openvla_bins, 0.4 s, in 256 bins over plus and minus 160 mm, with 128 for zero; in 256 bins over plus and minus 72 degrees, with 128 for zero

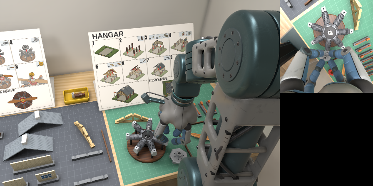R 97 133 724, -9 73 68, 84 -31 44, 24, tips 0 -23 156, 22 0 156, 0 20 156, -19 0 156. Base. Camera 688, 5 -73 -68

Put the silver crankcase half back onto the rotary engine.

143 133 124 133 78 79 39 128 127 129 131 128 130 128 133 130 122 128 130 128 128 128
